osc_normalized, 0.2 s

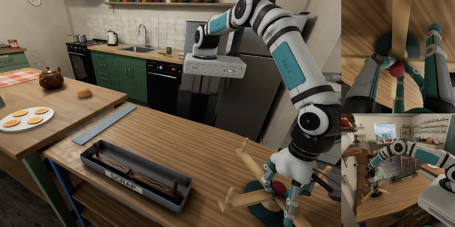R 703 235 81, 0 0 -100, -47 -88 0, 26, tips 0 -21 146, 97 -31 142, 15 13 145, -7 21 145, -100 -32 140. Camera 1040 -63 510, -85 -10 -52, -15 99 4

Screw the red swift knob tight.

[-0.001, 0.002, 0.002, 0.000, 0.000, 0.000, 0.85, 0.006, -0.010, 0.011, 0.008, -0.001, 0.000, 0.006, 0.006, 0.014, -0.008, -0.010, 0.000, 0.000, 0.000, 0.000]
